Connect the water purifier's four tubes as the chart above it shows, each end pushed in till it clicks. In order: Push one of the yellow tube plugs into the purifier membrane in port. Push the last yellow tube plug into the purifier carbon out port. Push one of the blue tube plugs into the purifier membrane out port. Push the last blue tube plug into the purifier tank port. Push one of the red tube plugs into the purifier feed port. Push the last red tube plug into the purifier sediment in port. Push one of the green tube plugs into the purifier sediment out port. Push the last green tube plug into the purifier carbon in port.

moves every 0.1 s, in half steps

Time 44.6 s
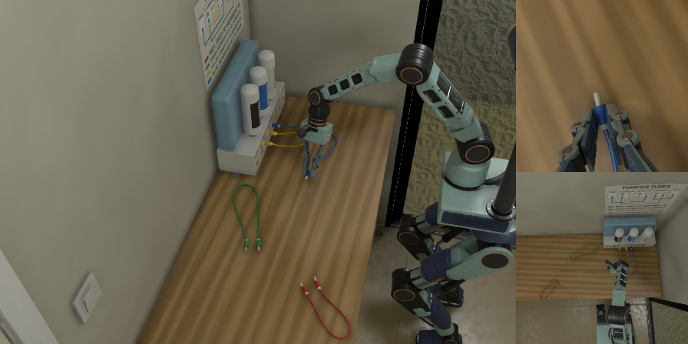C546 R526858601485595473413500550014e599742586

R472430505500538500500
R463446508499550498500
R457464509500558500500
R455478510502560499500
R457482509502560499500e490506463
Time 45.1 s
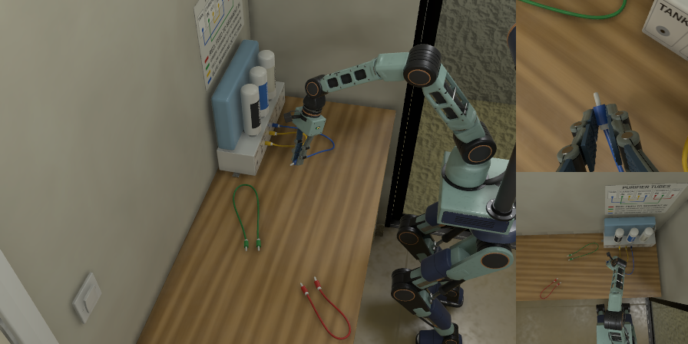C546 R515847604475596484448500585014e602739580

R457490509500560500500e485510461
R454496508501562502500
R455502510501560502500
R457506509500560500500
R456514512500558500500
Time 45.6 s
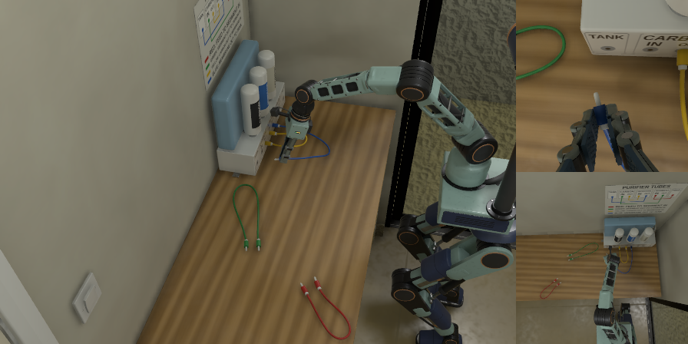C546 R503847606471596500502501600014e596744570

R454522513503552501500
R454534513501538502500
R459540509500522500500
R471536509500510500500
R482524504
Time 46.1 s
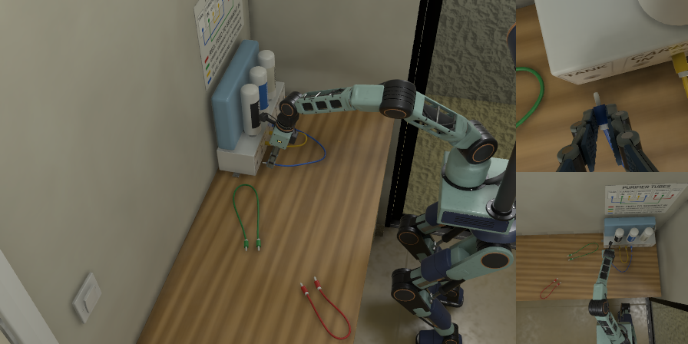C546 R493856609473596508527500596014e585756566

R492512502
hold
hold
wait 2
R500500500500502500500
hold
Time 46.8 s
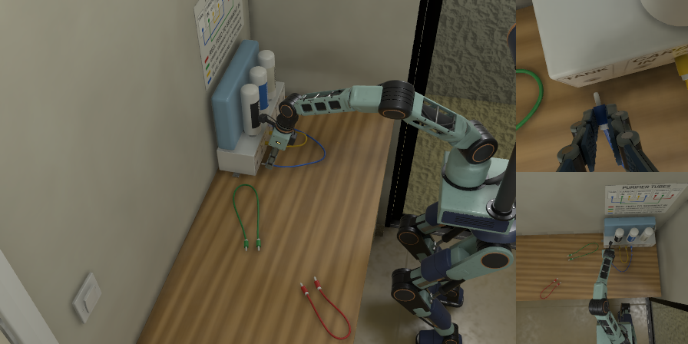C546 R493857609472596508527500596014e584757566

hold
hold
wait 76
R490498503
R483498505501498502500
R479500507
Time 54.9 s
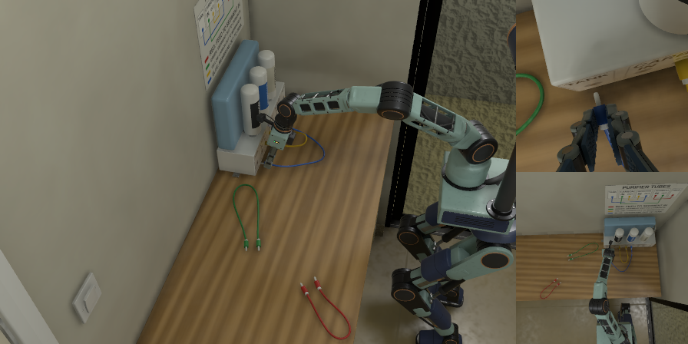C546 R491857610472596508527500596014e583759567

R480500504e488516502
R480500504e486518502
R481502506e487518506
R477500507
R477500507501500504500
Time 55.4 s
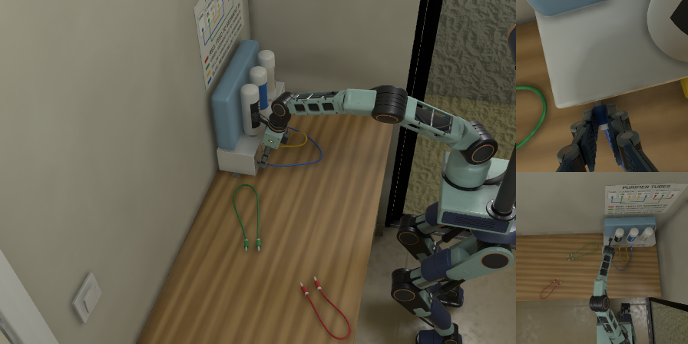C546 R486857611472596508527500596014e580763568

R475500506
R473500507
R479498507
R481498506
R489500504
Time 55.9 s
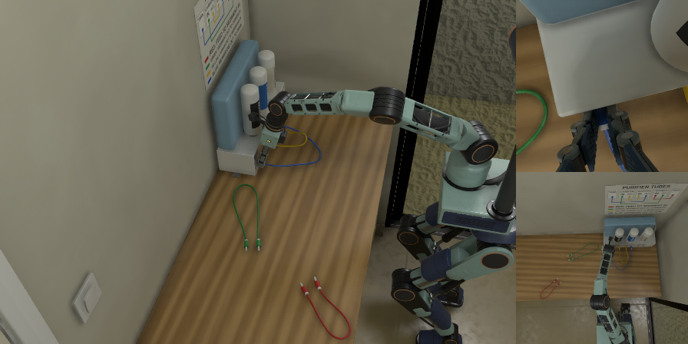C546 R485857611473596508527500596014e578765569

R496500501
R502500499501500504500
R508500498
hold
hold
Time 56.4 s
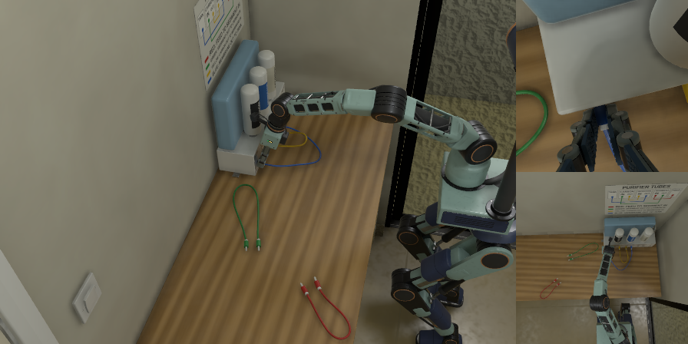C546 R485857611470595508527500596014e580763568

R504500499499500498516
R502496499500500500500
R510480497
R522462489500502500500
R536446468500506500500
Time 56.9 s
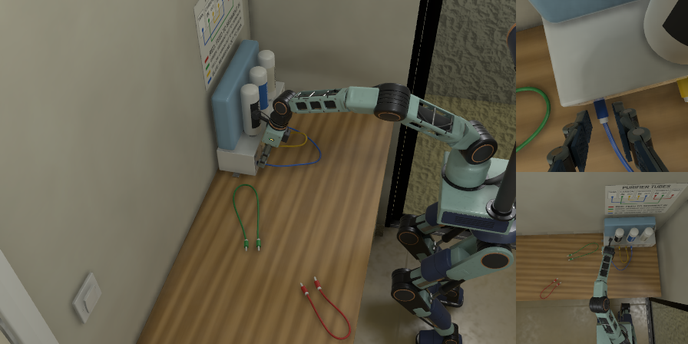C546 R487853610470595509527500596030e583759567

R545444442500512500500
R542460413500518500500e553464429
R538482396500524500500e547482416
R533498385500526500500e544494413
R531502385502526499500e540506416
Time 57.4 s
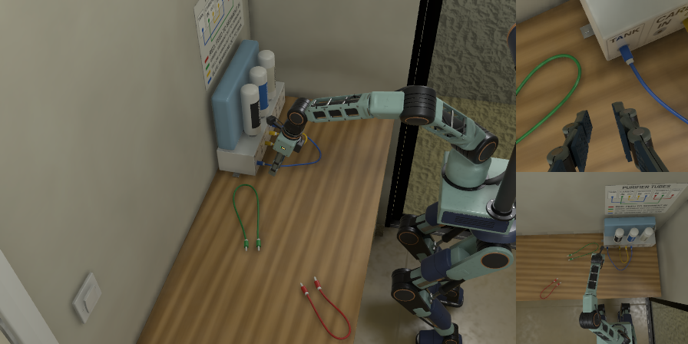C546 R498844587470595514544501590030e597751548

R530506383502526499500e539514418
R532506381500528500500e540518422
R531504385500526500500e538524427
R531504385500526500500e536528430
R531504385500526500500e534532435
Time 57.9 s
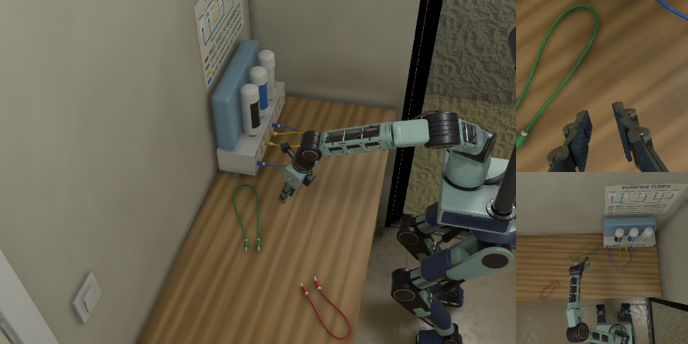C546 R507845556475594521564500576030e608756527

R530504383500528500500
R531504385500526500500
R530506383500526500500
R532506383500526500500
R531506385500526500500
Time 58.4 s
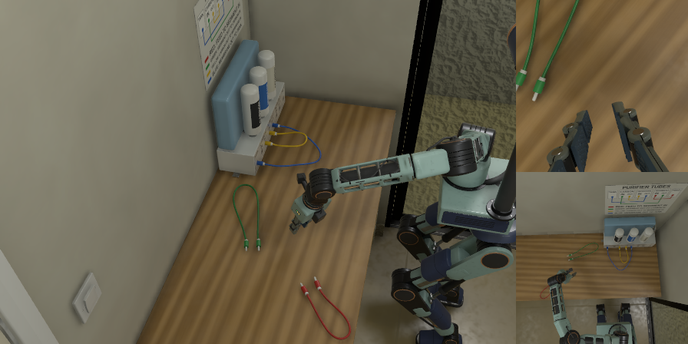C546 R516846524480594528582500558030e615766513

R530504383500528500500e506552465
R530504388500526500500e495554470
R529508392500524500500
R526510404498522501500
R521514420498520501500
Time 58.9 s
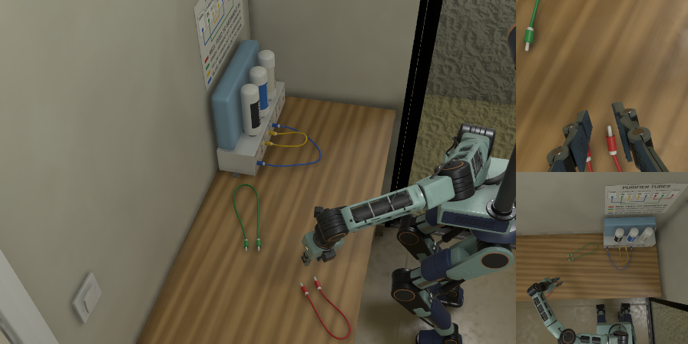C546 R524847495487594533593500537030e614780506

R516518438498516501500
R508522466
R503522484
R499514496499502498500
hold
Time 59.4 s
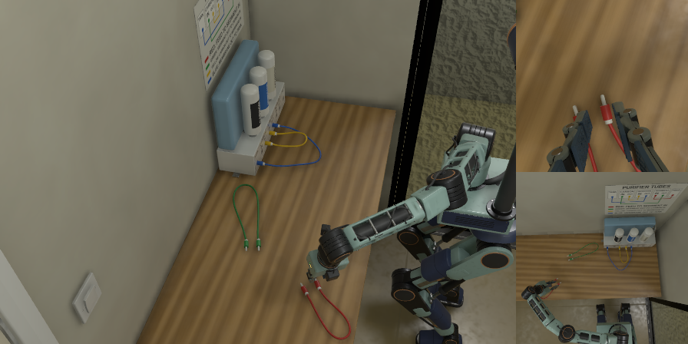C546 R527852485490594534596500530030e610786505

R498500501
hold
R500500500
hold
R500512500
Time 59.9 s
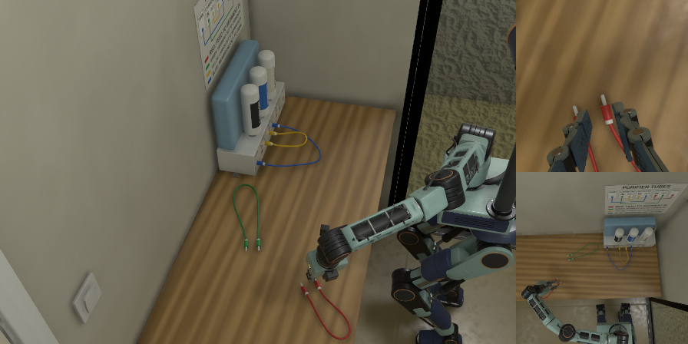C546 R526853485490594533596500529030e609787506

R503534501503500501500
R504548501
R504550499505500503500
R503542501
R502526499
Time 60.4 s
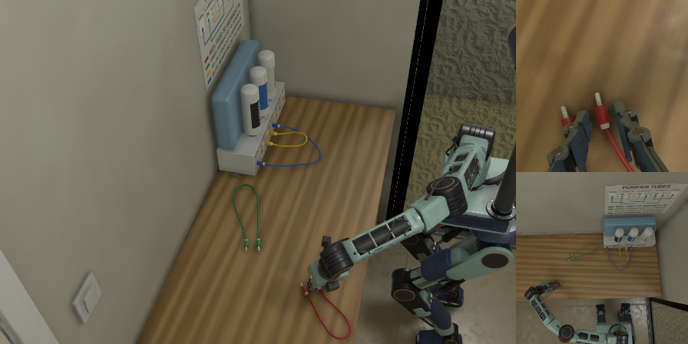C546 R527864486489593536596500529030e611791503

R502512499500500500470
hold
hold
hold
hold
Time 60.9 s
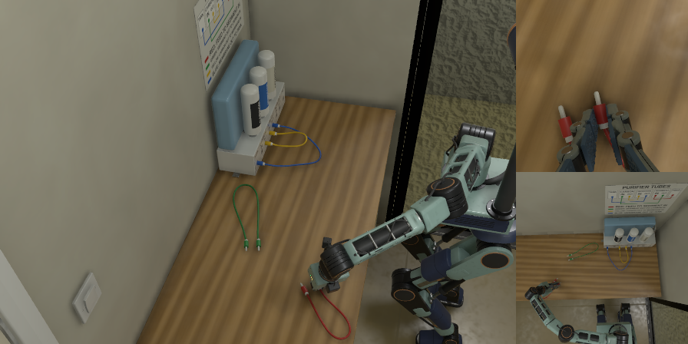C546 R528865485489593536596500529014e611792503

hold
R499490503
R499468504
R503446522500498500500e521470500
R509438554500492500500
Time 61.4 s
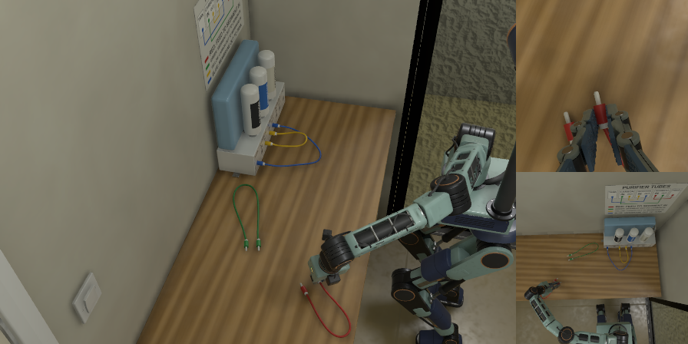C546 R528857489488593536595500531014e613788503

R513448586500488500500
R516470610499486498500
R518486622499484498500
R518492622500484500500
R520494622502484499500e533444523
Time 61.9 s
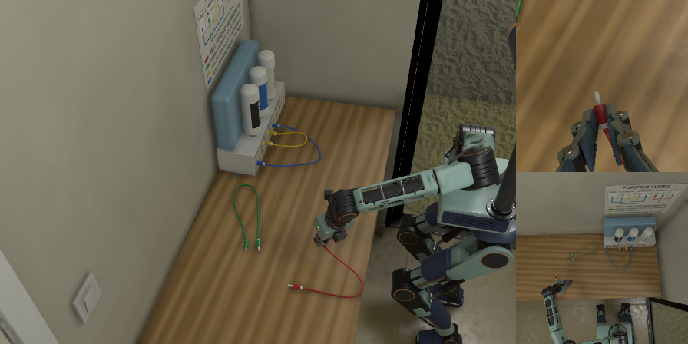C546 R532851519484593532590501544014e627768506

R518494624502484499500e524448528
R518494622499484498500e514444538
R518494622499484498500
R518494624502484499500
R518494622502486499500
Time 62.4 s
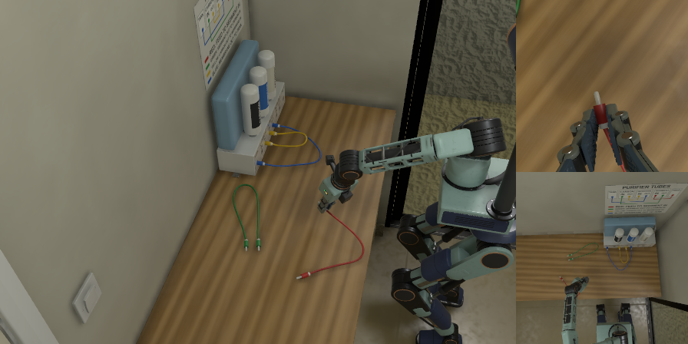C546 R537850553480594528582500557014e631752518

R518494622499484498500
R517492620499484498500
R518492622499484498500
R517494620499484498500e484460574
R518494622499484498500
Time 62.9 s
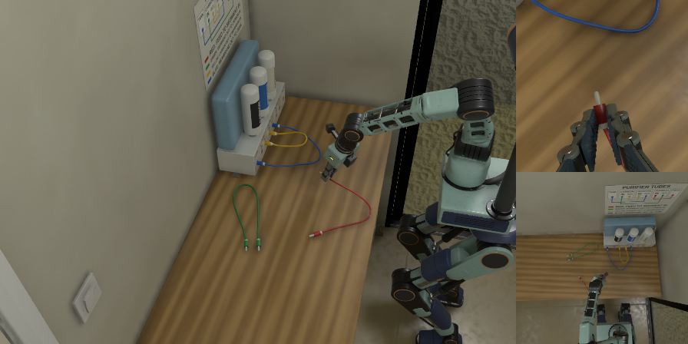C546 R542848586477594523572500570014e627738538

R519494620499486498500
R520494622502486499500
R519496620502484499500
R518494622499484498500
R518494622499484498500
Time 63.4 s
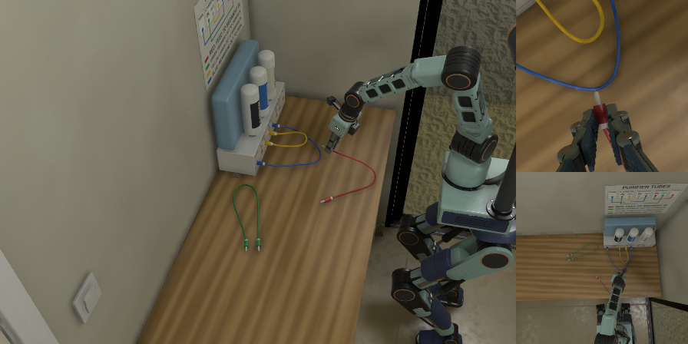C546 R546847619475595519561500579014e623730562

R518494622499484498500e476498569
R520494624499484498500e471504562
R520496622499484498500e467510563
R520496622502484499500e466514565
R519494620502484499500e466518565
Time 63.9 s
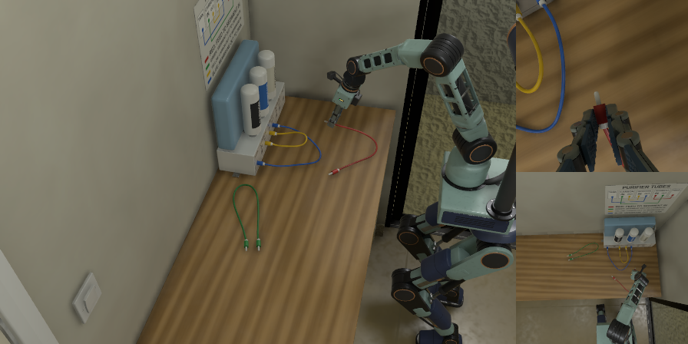C546 R551845652473595514548500588014e615732581

R519494612500486500500e467522563
R516496598500488500500
R513498580502490499500
R510498560502492499500
R506498540500494500500
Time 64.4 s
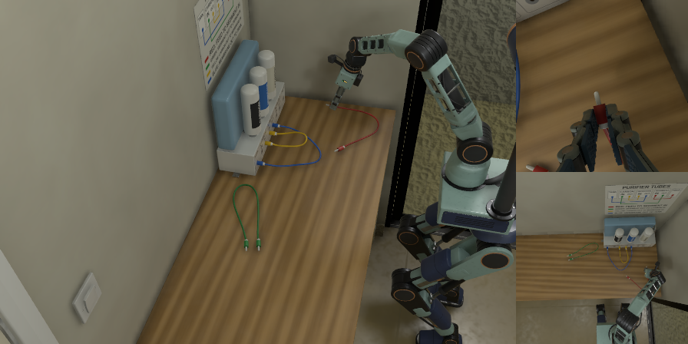C546 R554845674473596511538500592014e608738596

R503498522
R501498508
R501500502502500499500
hold
hold
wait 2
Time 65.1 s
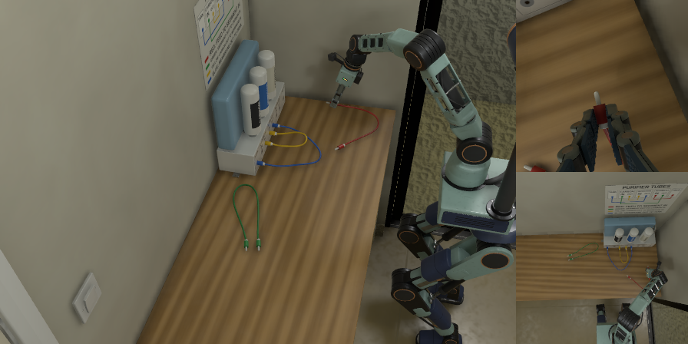C546 R555844676473596511538500593014e607738598

B500498500
B500491500
B501483500
R501500502 B502477500
B502475500
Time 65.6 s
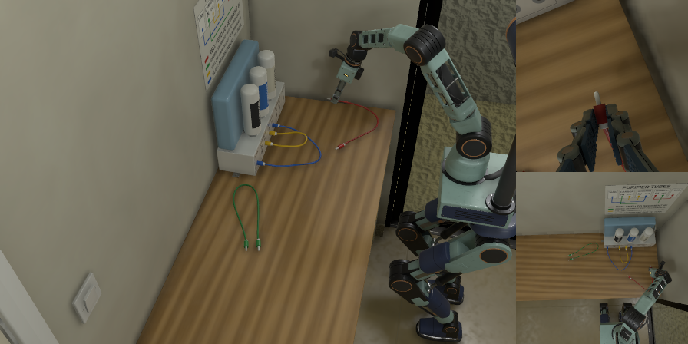C546 R556844684473596511538500593014e609738604

B502478500
B502484500
hold
hold
hold
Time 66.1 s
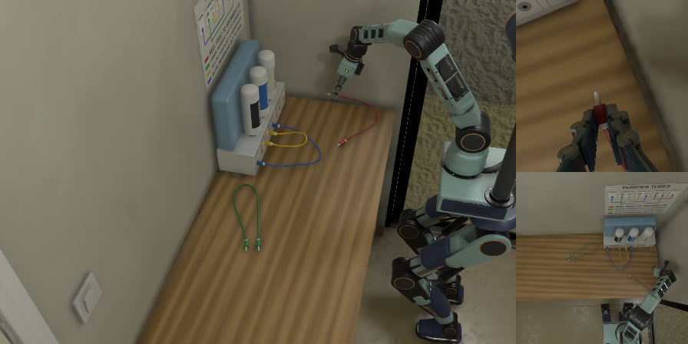C546 R557844689473596511538500593014e610738611

hold
hold
hold
hold
hold
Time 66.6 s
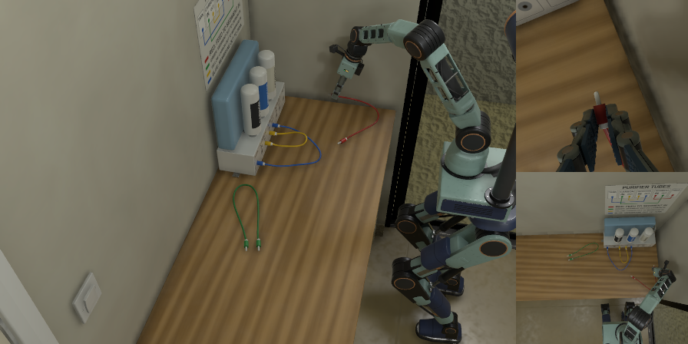C546 R557844689473596511538500593014e610738610

hold
hold
hold
hold
hold
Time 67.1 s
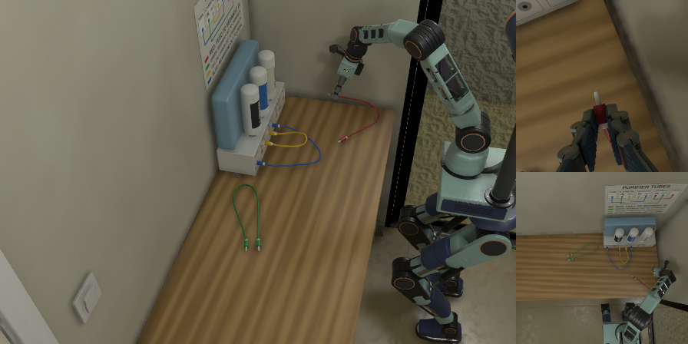C546 R557844689473596511538500593014e610738610

R498500501
R483500505500498500500
R462502512500496500500
R439504519500494500500
R424506524500492500500
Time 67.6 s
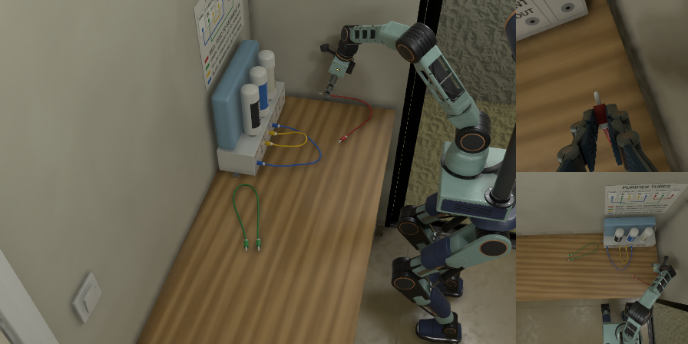C546 R547845692473596510534500594014e605742613

R412508526500490500500
R408514529501490502500
R414524525501492502500
R425532522501494502500e457560528
R443536518
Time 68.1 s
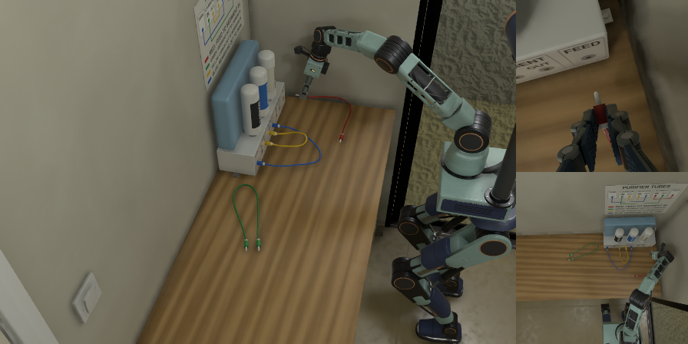C546 R525851699473596507527500596014e592758623

R458536513
R473528508
R485520505
R494508502
hold
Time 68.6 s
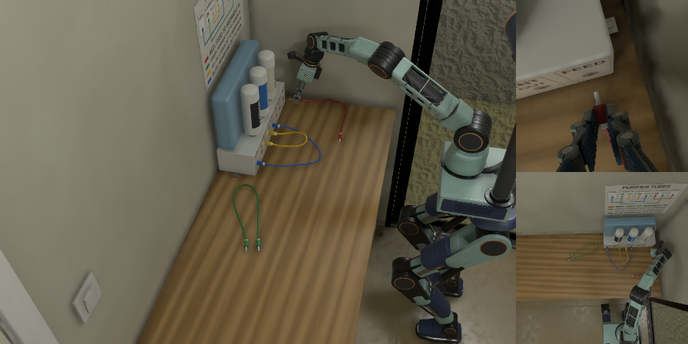C546 R520857700472596508527500596014e588765626

R500500500500498500500
hold
hold
hold
hold
hold
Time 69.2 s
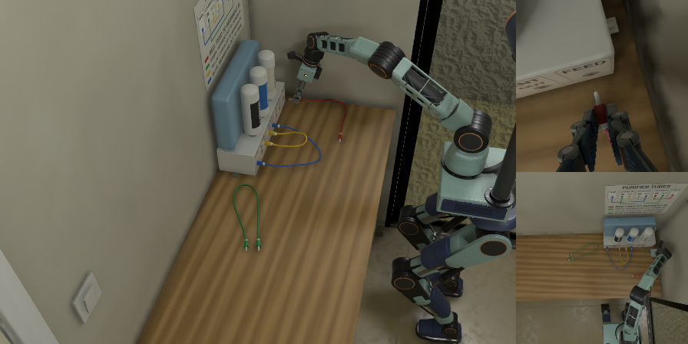C546 R519857700472596507527500596014e588765626

hold
R484500503500502500500
R471498507
R469500508
R477500507
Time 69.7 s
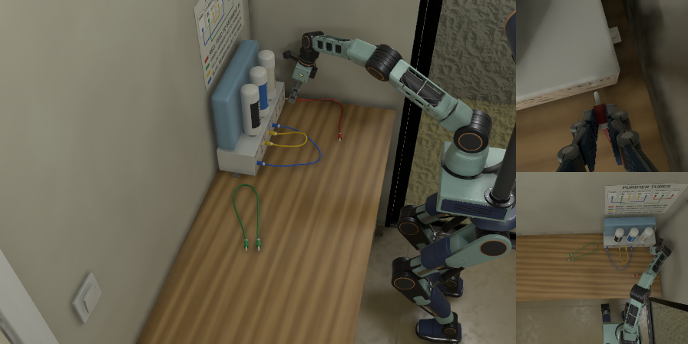C546 R515856701473596508527500596014e586769628

R479498507
R479500507501500502500
R477500507
R477500507501500504500
R475498508
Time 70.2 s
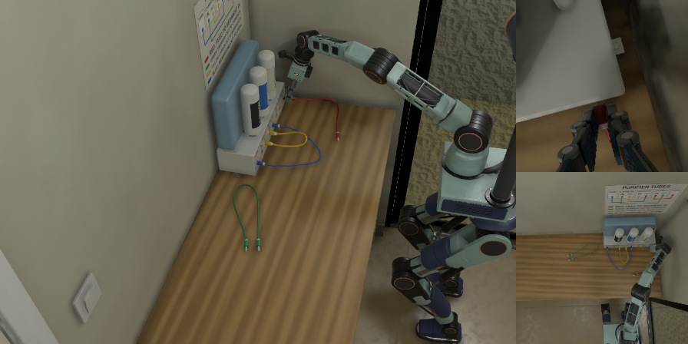C546 R511856702473596507527501596014e585774631

R471498509
R477498507504502505500
R481498506
R489498504
R498496501502500506500
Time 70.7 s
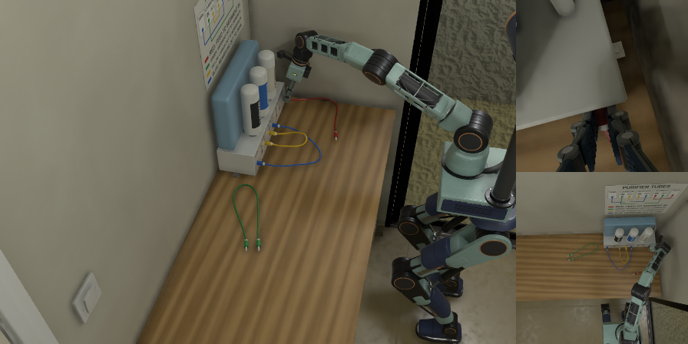C546 R510857703472596508528500596014e584775631

R504496499501500502500
R508496498
R508496498
hold
R508496498
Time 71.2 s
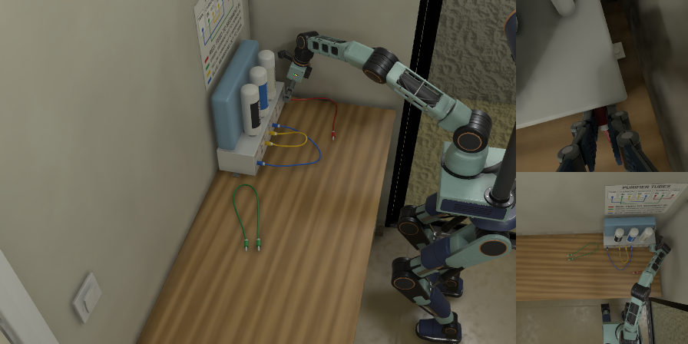C546 R510857703471595508528500596014e585773630

hold
hold
hold
hold
hold
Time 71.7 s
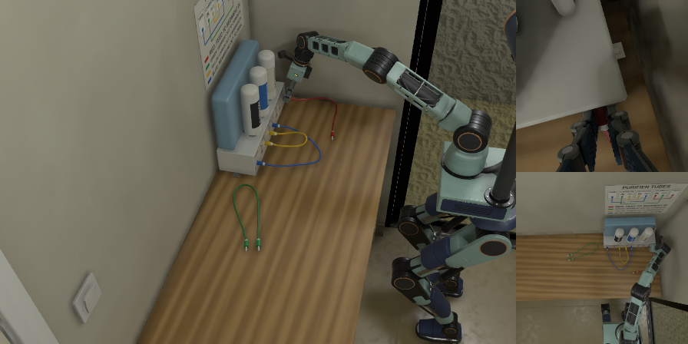C546 R510857703471595508528500596014e585773630

hold
hold
hold
hold
hold
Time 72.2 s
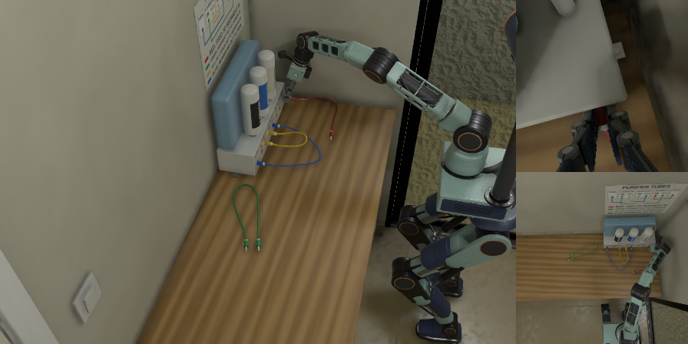C546 R510857703471595508528500596014e585773630

hold
hold
hold
hold
hold
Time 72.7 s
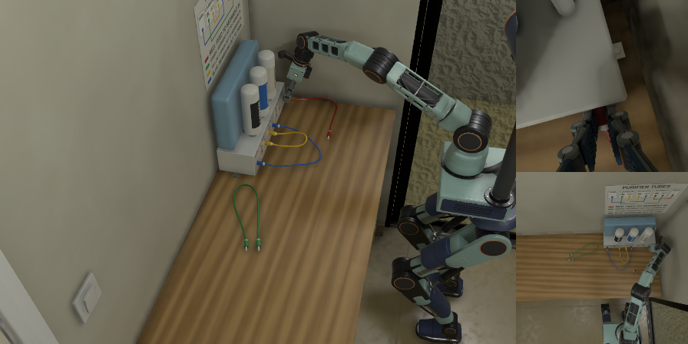C546 R510857703471595508528500596014e585773630

hold
hold
R506498498499500498516
R504498499500500500500
R513482496
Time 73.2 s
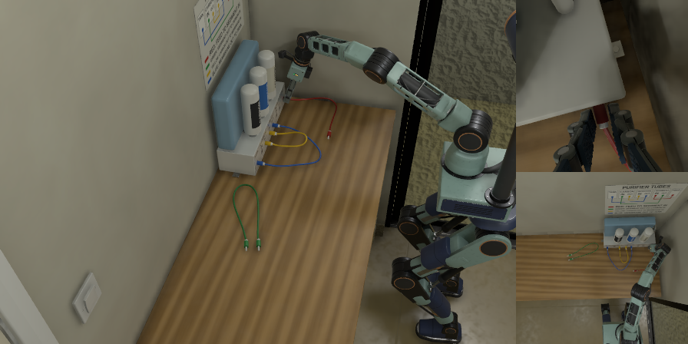C546 R511856703471595508528500596025e585773630

R530466488500498500500
R553446475500488500500e528436470
R568438462499474498500e542424466
R564452450499456498500e545432477
R551476444499442498500
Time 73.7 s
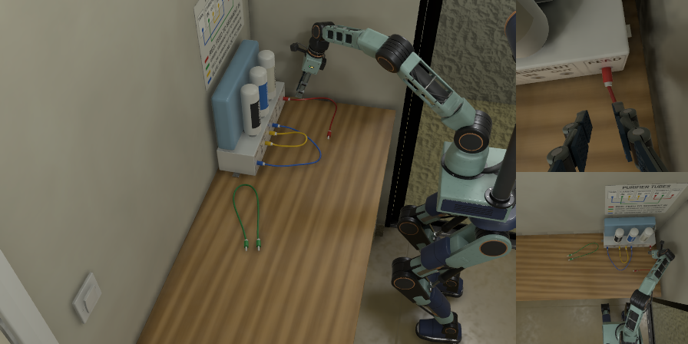C546 R522845696470595505515500599030e594756623

R543494442499436496500
R538496442499434496500
R534498443499434496500
R535500445497436499500
R535498445497436499500
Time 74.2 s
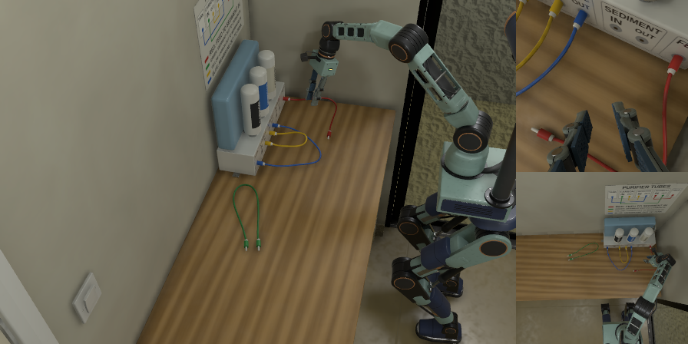C546 R534843679474596486451499587030e602748623

R537498444499436498500
R534498441499434498500e509486489
R534500443499436498500
R532504448499440498500
R530510455499446498500
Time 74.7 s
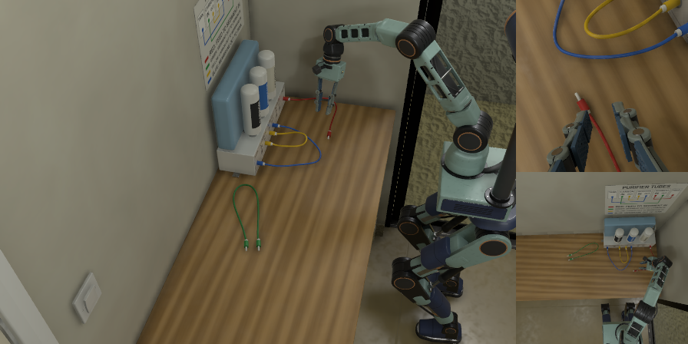C546 R544843664487596474410499544030e606744620

R524526463499458498500
R515542474499472498500
R508542487500484500500
R503532497
R500516500500500500500
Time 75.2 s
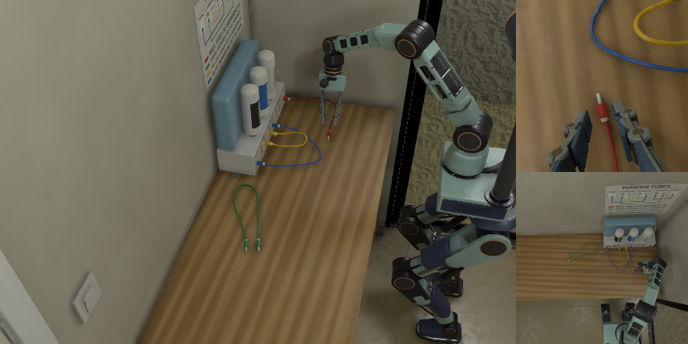C546 R548851658494596472402500521030e606744621

hold
hold
hold
R502522499
R502546499
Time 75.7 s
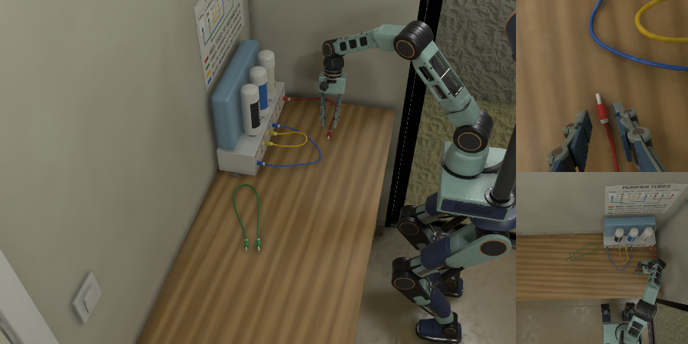C546 R548855658494596472402500521030e605745621

R502554499
R503548501
R502534499
R502520499498500501470
hold
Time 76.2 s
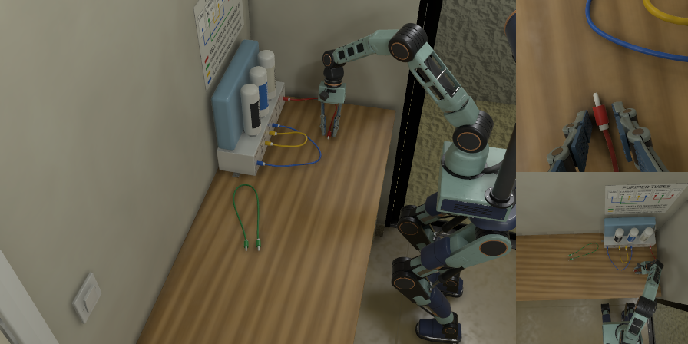C546 R548864658494596471402500522027e602749624

R500504500500500500500
hold
hold
R500502500
R500498500
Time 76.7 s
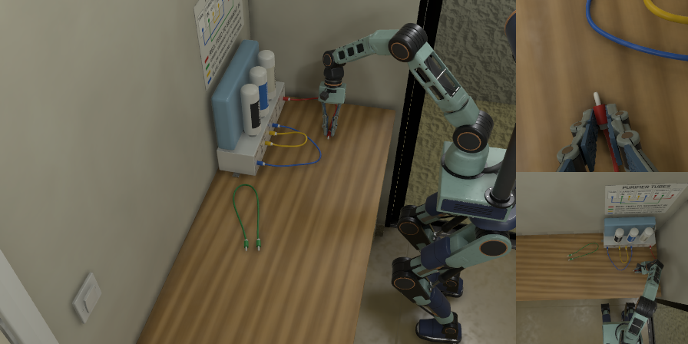C546 R548865658494596471402500521014e602749624

R500478500e502492487
R496454501500504500500
R485436505500522500500
R473432513500540500500
R463448516500552500500
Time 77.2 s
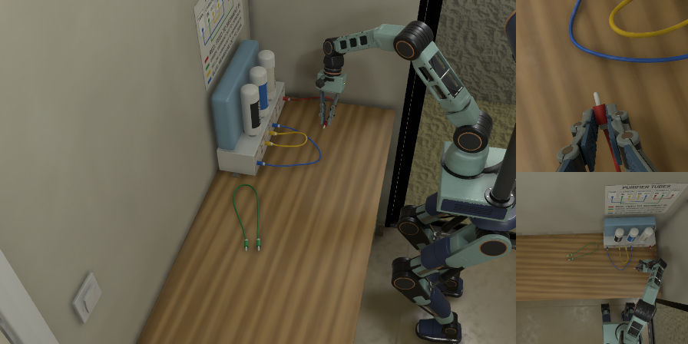C546 R544851660488596474409500541014e605745620

R460468519500558500500
R456480520500562500500
R456482520501562502500
R458486520501562502500
R458490520501562502500
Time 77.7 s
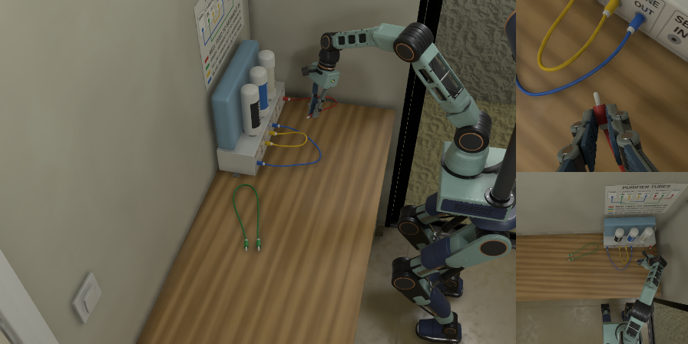C546 R533846665475596484447500585014e604744617

R458496520500562500500e481508473
R460502519500562500500
R458506520500562500500
R459508522503562501500
R458514520503558501500
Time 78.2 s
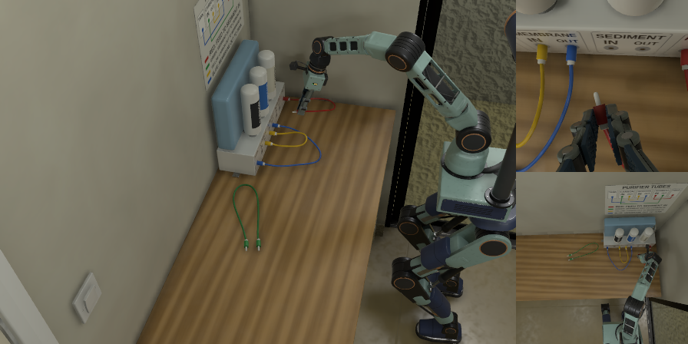C546 R521847671471596500502500600014e597748610

R455518518501552502500
R455532516500540500500
R459540515500526500500
R469536510
R483524505
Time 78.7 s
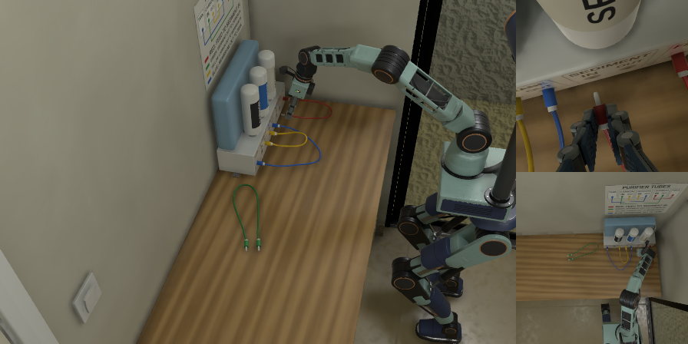C546 R511855674472596508527500596014e587758609

R492512502
hold
hold
hold
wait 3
R490502503501502502500
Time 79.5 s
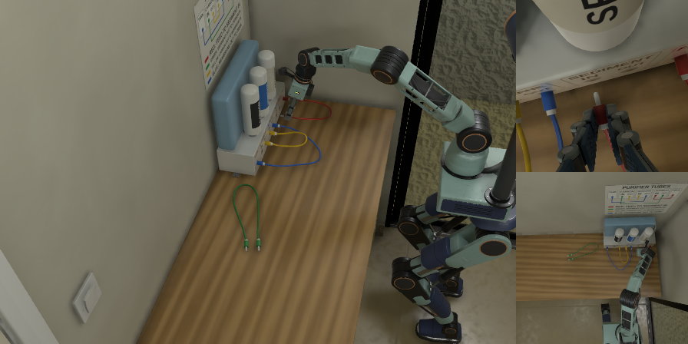C546 R510856675472596508527500596014e587759610

R483502505
R479502507501500502500
R481500506
R481500506e487518500
R481500506e485520500
